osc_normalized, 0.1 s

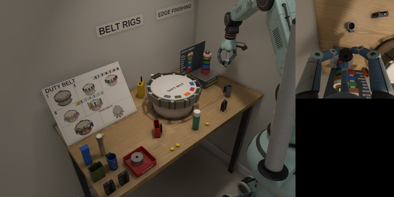R 474 -250 199, 0 0 -100, 32 95 0, 32, tips 0 -21 146, 22 13 146, -21 13 146. Camera -252 790 832, 67 -45 -59, -58 -81 -4

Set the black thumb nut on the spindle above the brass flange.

[0.107, 0.007, 0.071, -0.001, 0.006, 0.223, 0.76, 0.000, 0.000, 0.000, 0.000, 0.000, 0.000, 0.000, 0.000, 0.000]
